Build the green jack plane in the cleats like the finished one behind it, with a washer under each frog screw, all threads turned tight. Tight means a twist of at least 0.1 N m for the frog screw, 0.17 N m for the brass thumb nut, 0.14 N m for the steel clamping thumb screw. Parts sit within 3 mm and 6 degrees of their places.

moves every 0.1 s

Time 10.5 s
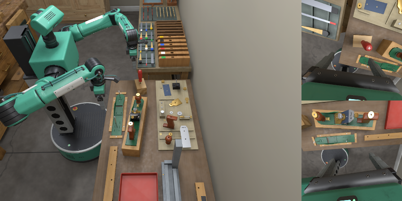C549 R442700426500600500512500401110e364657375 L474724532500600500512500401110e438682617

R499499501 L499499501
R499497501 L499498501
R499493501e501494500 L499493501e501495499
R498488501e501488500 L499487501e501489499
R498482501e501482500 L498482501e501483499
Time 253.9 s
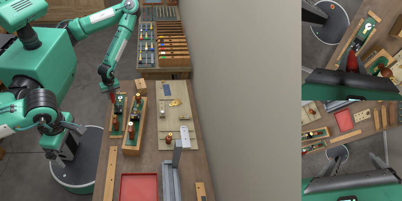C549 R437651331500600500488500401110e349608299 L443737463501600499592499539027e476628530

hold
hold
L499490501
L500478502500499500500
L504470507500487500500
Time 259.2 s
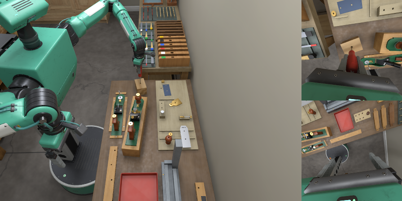C549 R437651331500600500488500401110e349608299 L485732519498600501471500404027e439644592

L499501501
L499499500
hold
L499500500
L499507500
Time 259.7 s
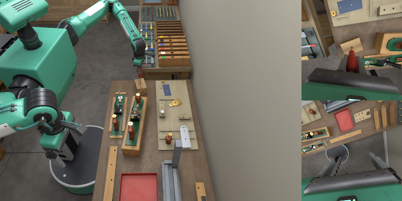C549 R437651331500600500488500401110e349608299 L485733519498600501471500404027e439645592

L499515500
L499519500
L499520500
L499517500
L499512501
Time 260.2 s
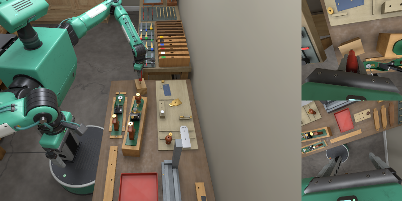C549 R437651331500600500488500401110e349608299 L485743519498600501471501404027e442648590

L499507500
L499504500e500508501
hold
hold
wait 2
L499500500
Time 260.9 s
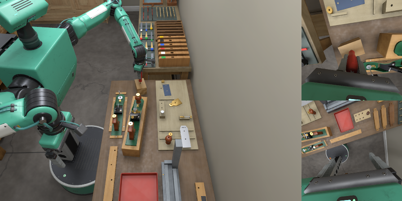C549 R437651331500600500488500401110e349608299 L485744519498600501471500404027e442651590

hold
hold
L499500501499500500518
hold
hold
hold
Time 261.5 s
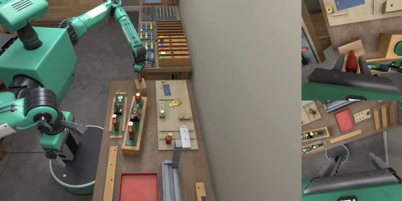C549 R437651331500600500488500401110e349608299 L485745519498600500471500404045e441651591

L499492500
L499480500
L501467500
L504458499500499500500
L514464497500497500500e503486497
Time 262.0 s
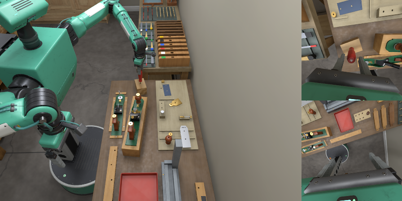C549 R436651331500600500488500401110e349608299 L486730519499600500472500404045e438648593

L527482495500494500500e516489487
L540501493501490500500e527495479
L548515491501488500500e534503472
L553521490500487499475e536507468
L553523491500487499500e534509467
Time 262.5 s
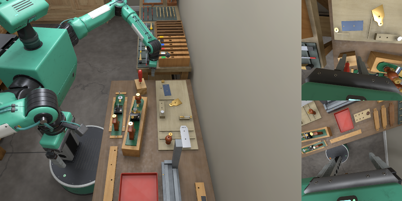C549 R437651331500600500488500401110e349608300 L511734514498600500492500400024e452646581

L552522491500487499500e532512466
L553523490500487499500e532515462
L553523490500487498500e530520461
L554523490500487498500e528521458
L549522492500488499500e524522457
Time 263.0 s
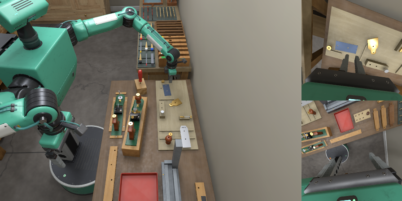C549 R437651331500600500488500401110e349608299 L540747509499600500516500401020e469654560

L542519493500489499500e520522459
L533514495500491498500
L523510497500494498500
L512506499500497499500
L504502500
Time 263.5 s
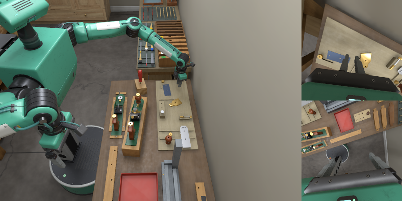C549 R437651331500600500488500401110e349608299 L553753506499600500528500404020e476663545

hold
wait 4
L499498502
hold
hold
hold
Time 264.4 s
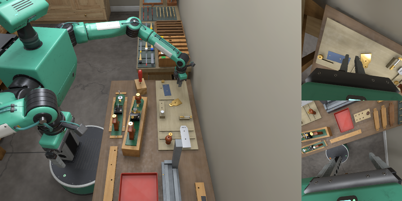C549 R437651331500600500488500401110e349608299 L554752507500600500528500404020e476663545

B501500495
B502498482
B505497464
B507495449
B508495441
